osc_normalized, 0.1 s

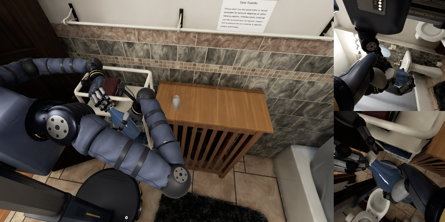R 206 -257 131, -69 47 -55, 69 20 -70, 29, tips 16 21 121, 29 66 123, 5 64 124, -11 74 122, -26 92 108. L 264 -200 212, -40 -68 -62, 87 -7 -49, 27, tips 15 -25 124, 21 -67 125, 5 -67 125, -13 -62 122, -28 -64 109. Camera -136 -538 766, 60 12 -79, 17 -99 -2

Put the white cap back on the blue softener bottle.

[0.001, 0.006, 0.004, -0.008, 0.006, -0.005, 0.70, 0.000, 0.000, 0.000, -0.005, -0.005, -0.008, 0.000, 0.000, 0.000, -0.004, -0.008, -0.004, -0.002, -0.006, 0.004, 0.000, 0.000, 0.000, 0.000, 0.000, 0.000, 0.74, 0.000, 0.000, 0.000, 0.000, 0.000, 0.000, 0.000, 0.000, 0.000, 0.000, 0.000, 0.000, 0.000, 0.000, 0.000]
